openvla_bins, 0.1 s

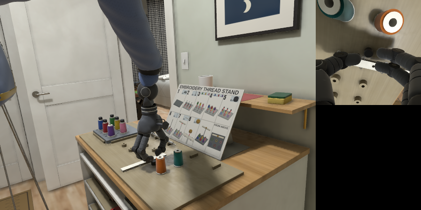R -18 204 861, 7 98 21, -70 20 -68, 28, tips 0 -26 159, 15 25 160, -15 24 160. Camera 422, -8 -97 -21

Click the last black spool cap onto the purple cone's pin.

129 133 129 128 128 128 46 128 128 128 128 128 128 128 128 128
